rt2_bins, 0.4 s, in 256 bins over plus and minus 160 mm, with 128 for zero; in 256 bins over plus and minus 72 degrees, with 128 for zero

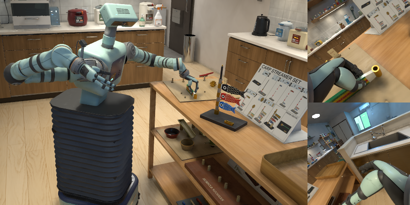R 296 -478 343, 72 57 -39, 53 -82 -21, 81, tips 13 -10 103, 18 89 104, 3 90 105. L 508 318 34, 11 -19 -98, -87 -50 0, 3, tips 12 -30 104, 20 -45 105, 5 -46 105. Base. Camera 748 -1523 732, -24 89 -39, 96 27 3

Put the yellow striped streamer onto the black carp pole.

0 128 128 128 128 128 128 0 128 128 128 128 128 128 128 128 128 129 128 150 128 128 120 254 128 128 128 128 128 128 128 128 128 128 128 128
